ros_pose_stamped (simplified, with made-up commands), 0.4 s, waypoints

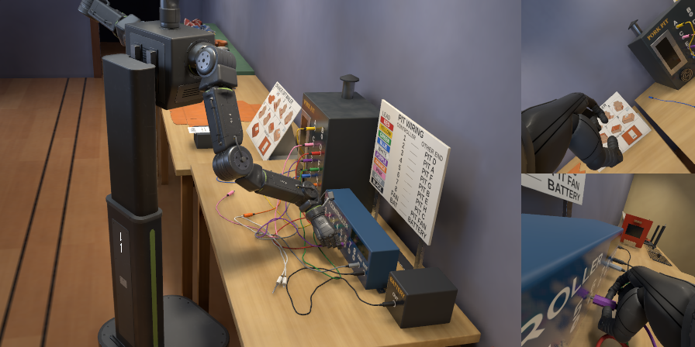R 261 -603 37, 31 -35 -89, -52 -84 15, 1, tips 12 28 90, 16 47 92, 6 38 52, -8 36 46, -19 35 42. L 398 299 354, 29 -17 -94, -81 47 -34, 13, tips 14 -22 90, 14 -58 92, 5 -37 62, -8 -34 55, -18 -33 50. Base. Camera -1004 -1519 994, 64 65 -42, 73 -68 5
right_pose: {position: {x: 0.2613, y: -0.6026, z: 0.0374}, orientation: {x: 0.939, y: -0.248, z: 0.200, w: 0.131}}
right_gripper: {position: 0.0013}
right_thumb: {thumb_x: 0.0124, thumb_y: 0.0284, thumb_z: 0.0896}
right_index: {index_x: 0.0159, index_y: 0.0471, index_z: 0.0916}
right_middle: {middle_x: 0.0057, middle_y: 0.0377, middle_z: 0.0522}
right_ring: {ring_x: -0.0084, ring_y: 0.0362, ring_z: 0.0465}
right_little: {little_x: -0.0187, little_y: 0.0348, little_z: 0.0422}
left_pose: {position: {x: 0.3981, y: 0.2991, z: 0.3538}, orientation: {x: -0.492, y: 0.853, z: -0.149, w: 0.085}}
left_gripper: {position: 0.0131}
left_thumb: {thumb_x: 0.0143, thumb_y: -0.0215, thumb_z: 0.0905}
left_index: {index_x: 0.0143, index_y: -0.0576, index_z: 0.0916}
left_middle: {middle_x: 0.0054, middle_y: -0.0367, middle_z: 0.0622}
left_ring: {ring_x: -0.0080, ring_y: -0.0340, ring_z: 0.0551}
left_little: {little_x: -0.0178, little_y: -0.0329, little_z: 0.0503}
base: {forward: 0.0000, left: 0.0000, turn_left: 0.000}

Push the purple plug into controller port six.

right_pose: {position: {x: 0.2682, y: -0.6005, z: 0.0365}, orientation: {x: 0.932, y: -0.275, z: 0.235, w: -0.010}}
right_gripper: {position: 0.0000}
right_thumb: {thumb_x: 0.0164, thumb_y: 0.0445, thumb_z: 0.0810}
right_index: {index_x: 0.0185, index_y: 0.0308, index_z: 0.0813}
right_ring: {ring_x: -0.0085, ring_y: 0.0363, ring_z: 0.0463}
right_little: {little_x: -0.0184, little_y: 0.0348, little_z: 0.0421}
left_pose: {position: {x: 0.3991, y: 0.2984, z: 0.3537}, orientation: {x: -0.492, y: 0.853, z: -0.149, w: 0.085}}
left_gripper: {position: 0.0134}
left_thumb: {thumb_x: 0.0144, thumb_y: -0.0214, thumb_z: 0.0905}
left_index: {index_x: 0.0143, index_y: -0.0579, index_z: 0.0916}
left_middle: {middle_x: 0.0054, middle_y: -0.0364, middle_z: 0.0620}
left_ring: {ring_x: -0.0080, ring_y: -0.0339, ring_z: 0.0548}
left_little: {little_x: -0.0177, little_y: -0.0330, little_z: 0.0503}
base: {forward: 0.0001, left: -0.0002, turn_left: 0.000}
